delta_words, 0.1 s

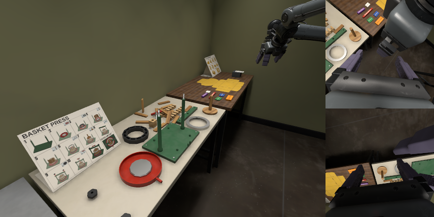R 660 203 1072, 0 100 0, -56 0 -83, 94. L 623 178 1006, 9 79 60, 100 -6 -8, 94. Base. Camera 664, -1 44 90, 100 2 0

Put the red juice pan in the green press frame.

R right 0 L right 5 up 29 near 16 tipnear 1 cw 12 tipright 1
